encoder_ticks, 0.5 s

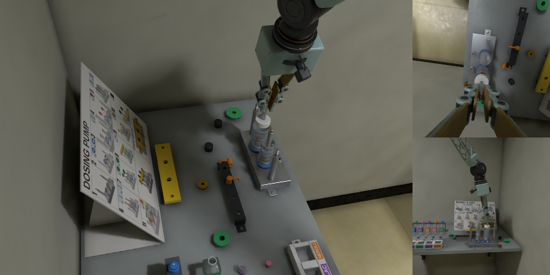R joints 67 32 107 -11 28 32, 311 -748 212, 0 -24 -97, 100 0 0, 11. Torso joints 167. Base. Camera 658 -42 885, -18 -66 -73, -98 22 4
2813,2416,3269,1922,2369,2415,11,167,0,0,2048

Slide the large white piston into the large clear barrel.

2812,2439,3281,1906,2334,2433,8,167,0,0,2048
